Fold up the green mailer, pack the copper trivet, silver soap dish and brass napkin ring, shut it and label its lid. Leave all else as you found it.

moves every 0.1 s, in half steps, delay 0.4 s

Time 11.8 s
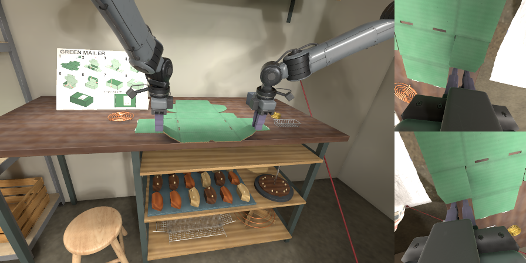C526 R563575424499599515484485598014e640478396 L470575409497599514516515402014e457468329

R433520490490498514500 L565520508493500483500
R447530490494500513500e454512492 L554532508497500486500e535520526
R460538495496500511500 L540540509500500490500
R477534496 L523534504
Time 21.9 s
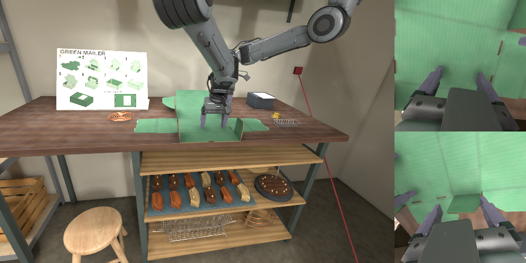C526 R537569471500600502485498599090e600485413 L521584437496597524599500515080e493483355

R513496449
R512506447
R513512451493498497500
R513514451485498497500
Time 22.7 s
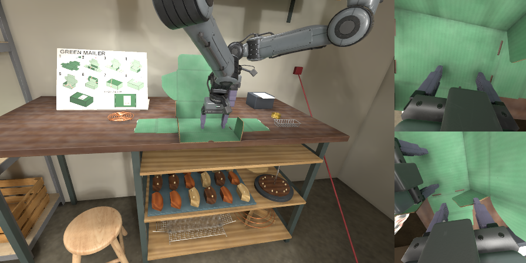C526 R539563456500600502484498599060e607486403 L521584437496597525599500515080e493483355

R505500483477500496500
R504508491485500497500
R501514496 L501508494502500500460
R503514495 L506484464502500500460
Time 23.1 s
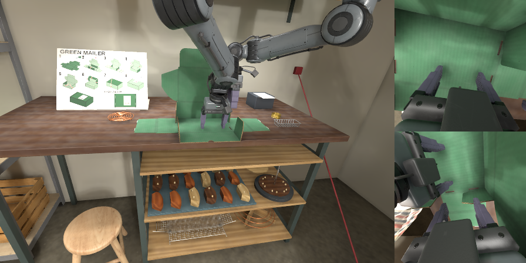C526 R540564449502599485485515598060e600486396 L521584437496597525599500515080e493483355

R503514495 L513460426500500500460
L516460403
L521476396500500500460
L524488392500500500460
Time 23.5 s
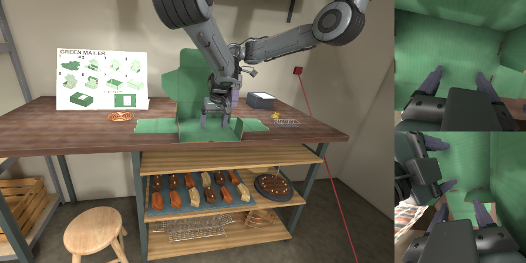C526 R541564448504597478485523596058e594486396 L521583436496597525599500515080e492483354

L531492396500500500460
L557500424500500500460
L582508458e544498506
L588512492
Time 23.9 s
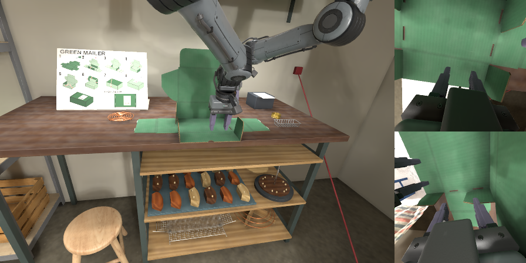C526 R541564448504597478485522596059e594486396 L525576415496597525599500515040e490478339

L573514511
L543508512
L513502504
hold
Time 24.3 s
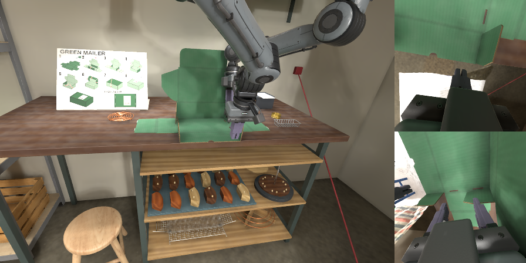C526 R541564448504598478485522596059e594486396 L539577401496597526599500515000e494474333

hold
hold
hold
L500502498
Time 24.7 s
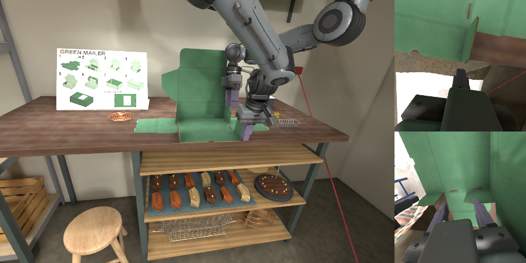C526 R541564448504598478485522596059e594486396 L547578403496597525599500515000e502475338

L497502496
hold
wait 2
R501512494496500501510 L500512508
R500512490 L497522519500500502500
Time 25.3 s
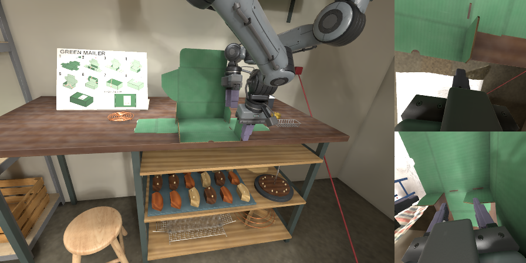C526 R541564448504598478485522596059e594486396 L547578403496597525599500515000e502475338

R500512488 L497510525504500501500
R500512488496500499500 L496492521508500500500
L495478517513500502500
L496470521517500503500
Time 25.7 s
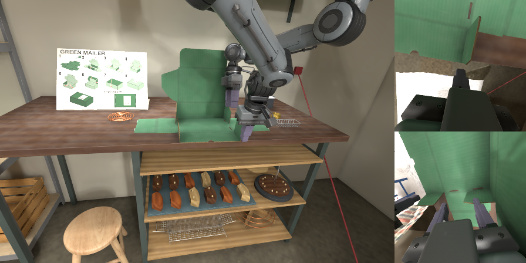C526 R541564448503598478485522596059e594486396 L546580404496597525599500515000e502475338

R500514492 L493466530523500504500
L491464538525500505500
L490468545527498505500
L491470549527498503500
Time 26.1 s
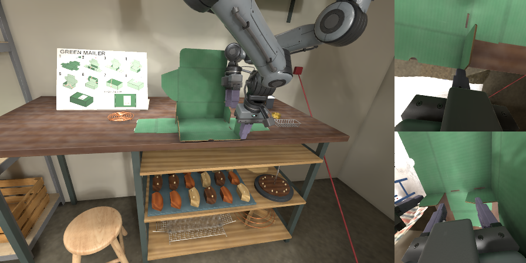C526 R541564447504598479485522596068e594486395 L546578408495595532599500515000e502476340

L489474551527500503500
L489478551525500503500
L488480547523500504500
L490480545521500504500
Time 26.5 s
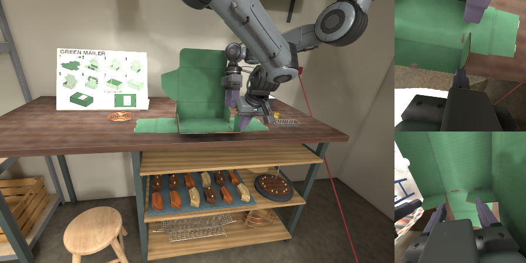C526 R540564447503598479485521597069e595486395 L545571414492588547599500515000e500475337

L491484549521498504500
R502514491496500499500 L491490549519498505500
R502520491510500500500 L492498534513500502500
R502524489523500504494 L494502521508500500500
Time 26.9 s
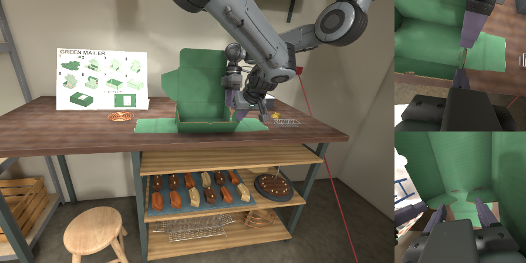C526 R540564447503598479485521597069e595486395 L544565423491578562599500515000e499476339

R502524491521498504500
R502522491513498502500
R502520491509500502500 L498504498
R502522489509500502500 L496500491
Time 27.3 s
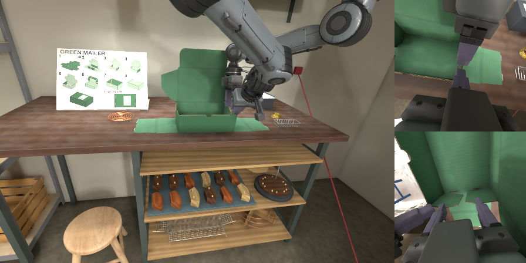C526 R540565447503599487485513598069e598486395 L542563431489571570599500516000e499478342

R504520487504500501500 L484476460498500500500e472492471
R505520485502500500500 L467454433494500501500
L435462433484500503500
L408480452476498502500
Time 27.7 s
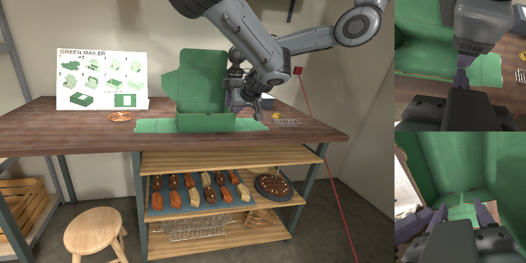C526 R540566448500600499485501599062e609486398 L542563433489569571599500516000e499478343

L391496463472496503500
L392502467470498504500
L391504470470498502500e426486487
L389504470472496501500e425484492
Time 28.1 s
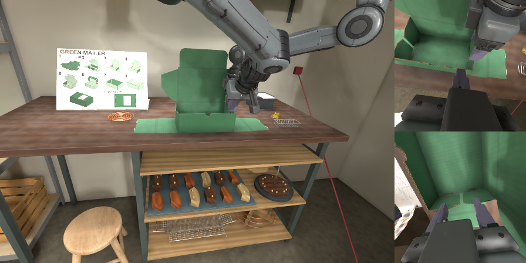C526 R540566448500600500485500599062e611486398 L528555421487577563599503516000e486474331

L391504470472498501500e425480492
L393504471471500499500e424476494
L391510482473500499500
L393516492475500499500
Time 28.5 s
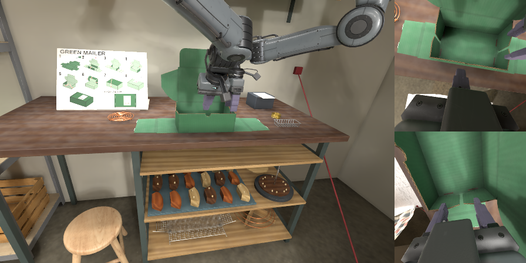C526 R540566448500600500485500599062e611486398 L507555415485587547598508517000e474471327

L398526509477500496500
L403532526477502496500
L409538533479502496500
L412542539479504494500
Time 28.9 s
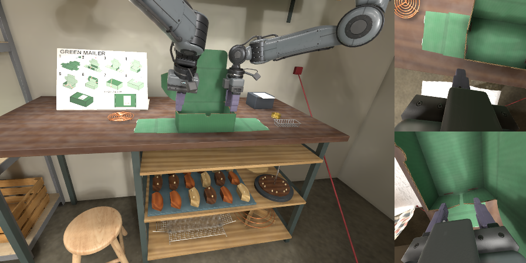C526 R540566448500600500485500599062e611486398 L483557411486595528598511515000e457466326

L414542539479504494500
L414540542480504493500
L416542542485504495500
L420540541491504498500
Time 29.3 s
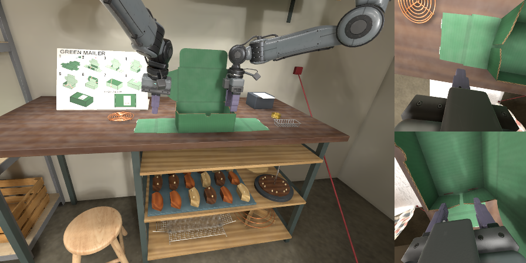C526 R540566448500600500485500599062e611486398 L461564418488599512599510513000e458468329

L436530530
L459518518
L483510505
L495502497500500500500
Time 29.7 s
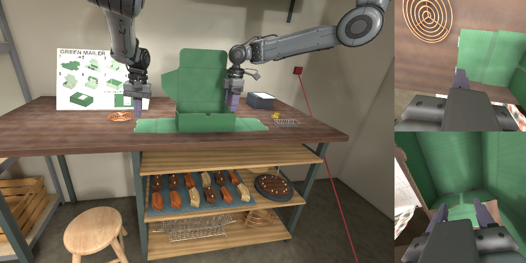C526 R540566448500600500485500599062e611486398 L443574428493600500599507509000e465480347

L501500494
hold
hold
hold
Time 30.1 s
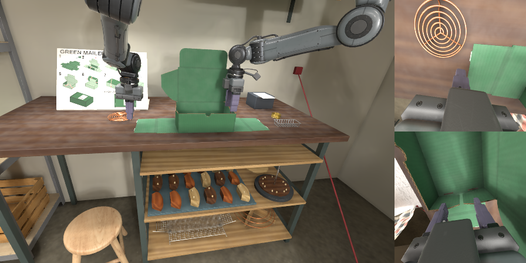C526 R540566448500600500485500599062e611486398 L435577432493600499599507508000e461482357

L501502494
L500502492
hold
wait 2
L503524495498498498500
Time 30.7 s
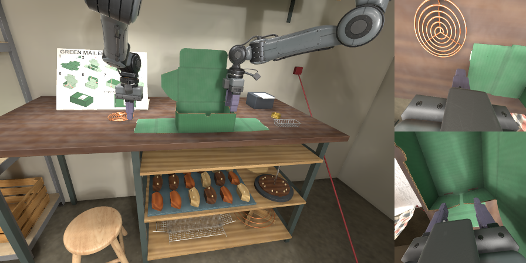C526 R540566448500600500485500599062e611486398 L435577432493600499599507508000e461482357

L507546493
L509540494
L509522494
L518510499
L526504499502500502500
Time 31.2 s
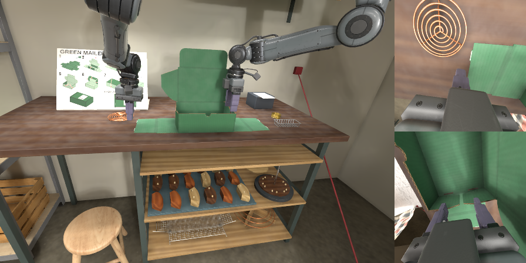C526 R540566448500600500485500599062e611486398 L435579432493600499599507509000e461482357

L520498498517500503500
L517496495529500503500
L515494493527494501500
L513490495518488497500
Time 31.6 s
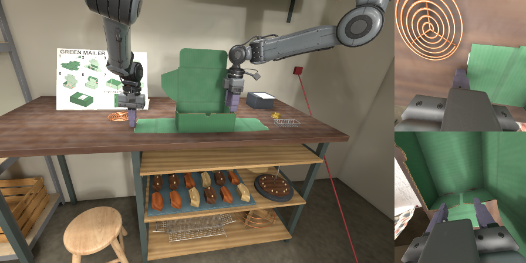C526 R540566448500600500485500599062e611486398 L438585432493600498599507509000e460482360

R504522489 L514476499510492490500
L518464501505500485500
L523460502497502486500
L527462501490502492500
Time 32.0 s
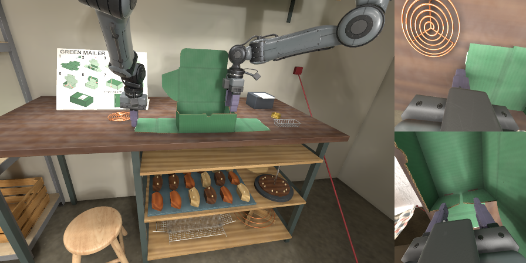C526 R540565447500600500484500599061e611486398 L439584432489599513599509513000e460480351

L533466502482502493500
L539470503477500494500
L546480506481500495500
L550490507487500496510
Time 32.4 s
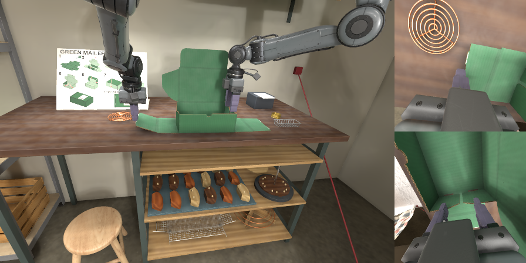C526 R540566447500600500485500599061e611486398 L441575432497599515599501517000e464480348

L560498507
L560498505498500498520
L549480503
L543462504500500498535
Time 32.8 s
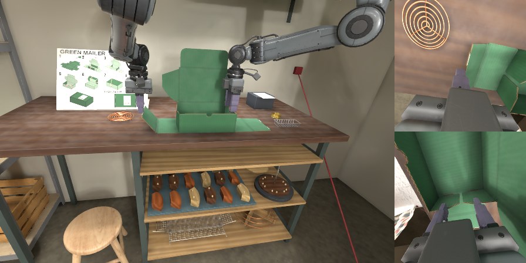C526 R540566447500600501485499599061e611486398 L447569433499600502599501516000e469482353

L543456504
L548462505500500500540
L556474506500500500532
L560488507500500500523
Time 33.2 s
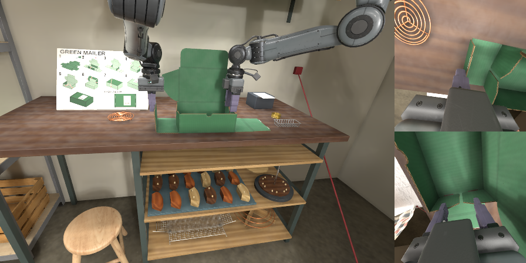C526 R540566447500600501485499599061e611486398 L459567435500600499599500516004e473483354

L563502509
L560514507
L554524506
L546534506
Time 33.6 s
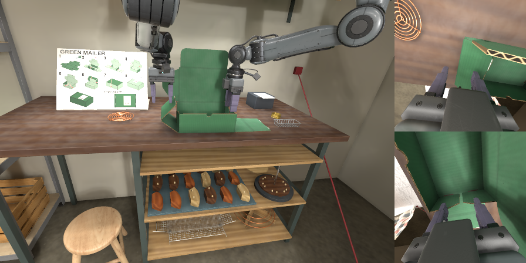C526 R540566447500600501485499599061e611486398 L469559437500600499599500516062e478483352

L527544501
L508550500502500500492
L498544509512498508500
L495536519523498514478
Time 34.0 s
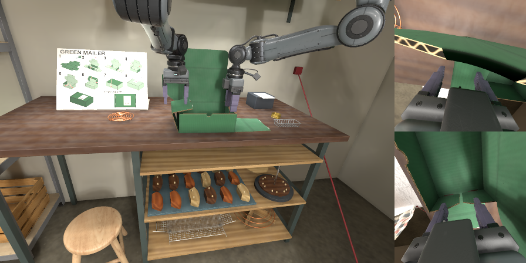C526 R540566447500600501485499599061e611486398 L482561439500600499599500516070e474483354

L490530510530498517500
L487526498532498518463
L484518491534498520500
L484512491532496520479
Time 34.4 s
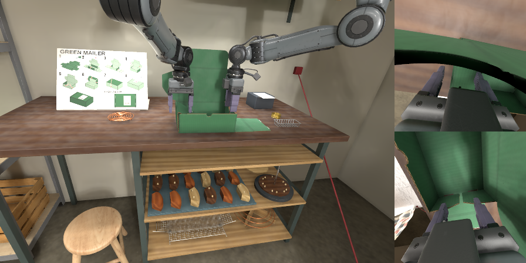C526 R540566447499600501485499599061e611486398 L486571441498600503599502517070e465483358

R506518491 L484508491525496516500
R506516491 L490508490519496513500
R506514491 L490510490516496511500
R506512491 L490510490514496512500
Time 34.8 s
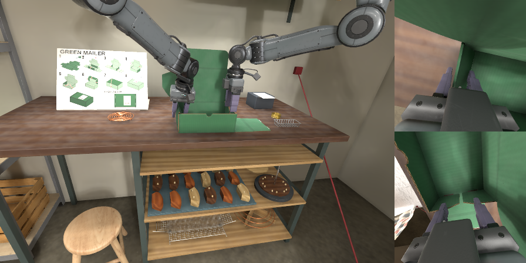C526 R540566447499600501485499599061e611486398 L484576443484595527598511520034e448479363

hold
R504512491 L495506495501498506500
hold
hold
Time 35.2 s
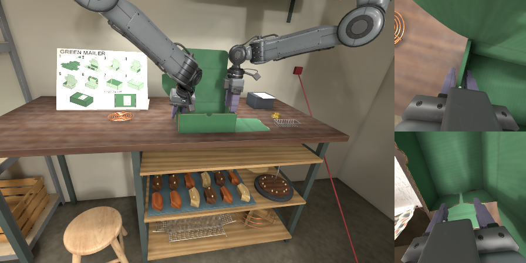C526 R540565447500600501485499599062e611486398 L482577442475587543596515525025e446478366

hold
L495514497
L495522497
L497526494
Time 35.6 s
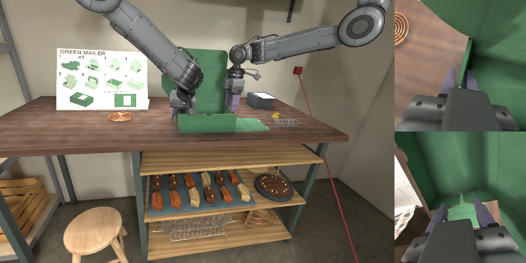C526 R540565447500600500485500599062e611486398 L481577441473585545595517526024e447479367

L497528494
L499530494
L499534496
L499532496
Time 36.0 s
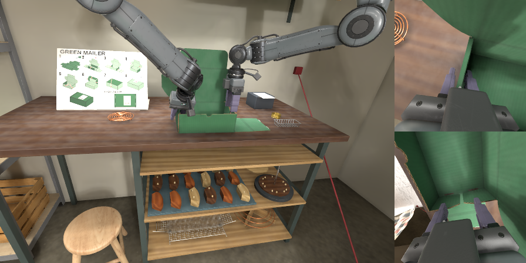C526 R540565447500600500485500599062e611486398 L481578442473585545595517526025e448479367

L499526496505500503518
L498526498505500503500
hold
L498524498
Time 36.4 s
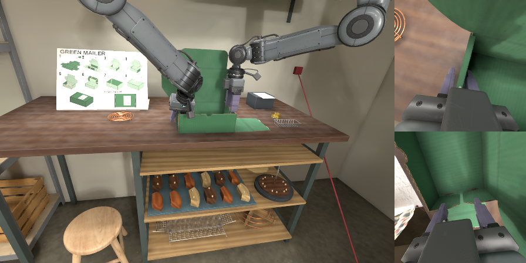C526 R540565447500600500485500599062e611486398 L481580441473586543595517526026e449479367

hold
hold
hold
hold
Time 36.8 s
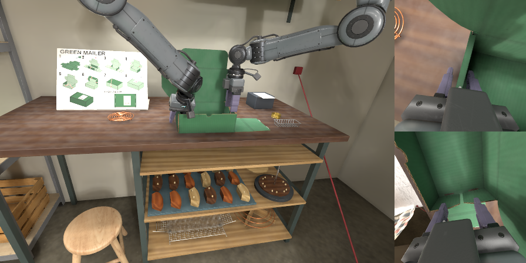C526 R540566447500600500485500599062e611486398 L481581441473587542595517526041e449479367

R523484504500506500460 L498516500
R543460514500514500460 L498512500
R550466519502526500460 L500512500
R545490512502534498500
R544502508502538498460
R544504508502538498467
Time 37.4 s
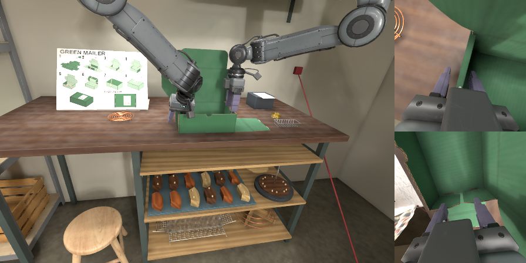C526 R542564447500600500486500599063e612486397 L481581441473587542595518525044e449480367

R544506506502538498500
R542508506502538500500
R544508506502538500500
R544508506502538498500
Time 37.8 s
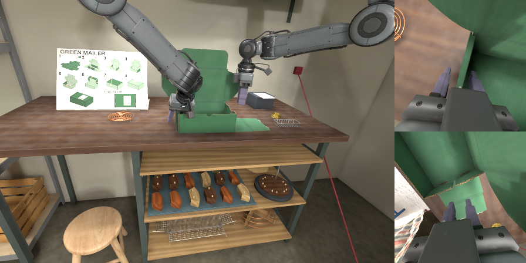C526 R552560451501600501510499599022e615485390 L481581441472586542595518526044e449480367

R544510506502538498500
R542512506502536498500
R540516505502536498500
R538520505504538499500
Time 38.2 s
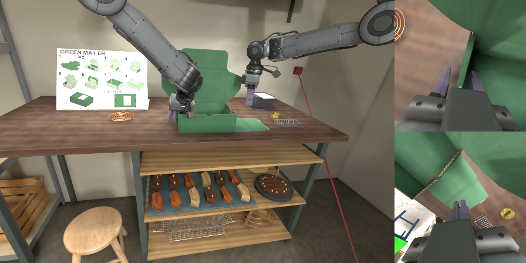C526 R563562452502600502542498591000e619484385 L481580441472586543595518526044e449480367

R538524505502538500500
R538526505502538498500
R534528506502538498500
R533528504502538498500
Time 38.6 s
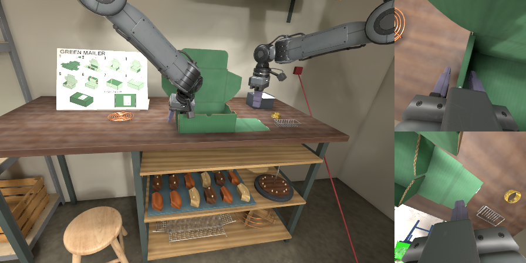C526 R571564454504600502563496578000e620484382 L481581441472586543595518526044e449480367

R531528504502538500500
R531528504502536500500
R531526502502534498500
R527522503502530498500
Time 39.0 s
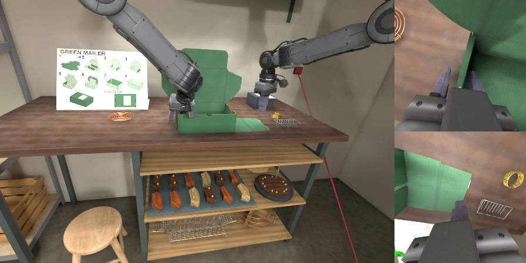C526 R578570455505600502583495556000e619484381 L481580441472586543595518526044e449480367

R517512503502518500500
R506504499
hold
hold
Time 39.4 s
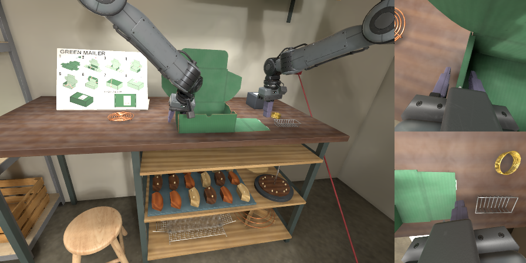C526 R585576456506600502595493531000e616484380 L481581441472586543595518526044e449480367

R500514500
R498526498
R497530496
R498528498
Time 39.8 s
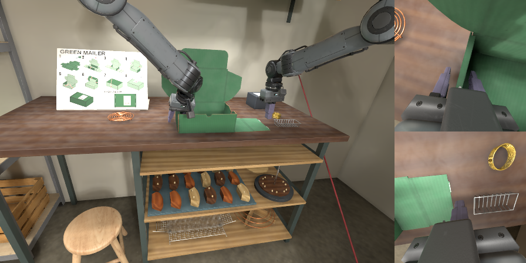C526 R587577456507600502597493523000e615484379 L481581441472586543595518526044e449480367

R497522496
R491516498
R483508495
R473504495502498500500
